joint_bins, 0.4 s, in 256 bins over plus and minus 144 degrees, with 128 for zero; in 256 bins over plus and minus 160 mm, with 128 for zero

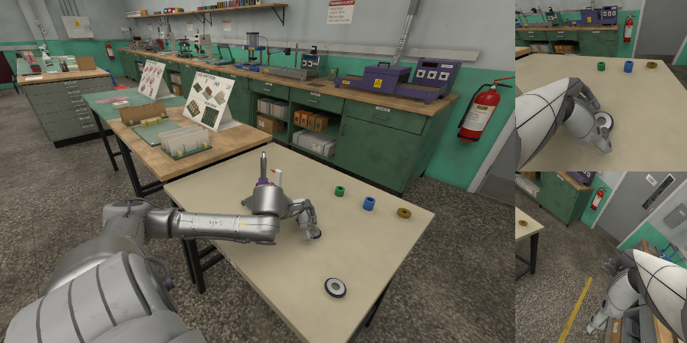R joints 70 77 -28 103 -101 96 -142, 577 -311 1108, 0 0 -100, 100 0 0, 104, tips 9 -10 133, 25 112 135, 7 113 135, -11 113 131. L joints 9 65 -27 127 25 -58 98, 585 342 777, 26 -46 -85, -87 -50 0, 26, tips 15 -22 122, 17 -80 123, 7 -47 80, -11 -44 71. Torso joints 589. Base. Head 49 32. Camera 113 68 1310, 56 64 -53, 75 -66 0

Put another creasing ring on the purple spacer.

128 128 128 128 128 128 128 255 128 128 128 128 128 128 128 128 128 128 128 128 128 128 128 128 128 128 128 42 128 123 128 129 134 128 128 128 128 128 128 128 128 128 128 128 128 128
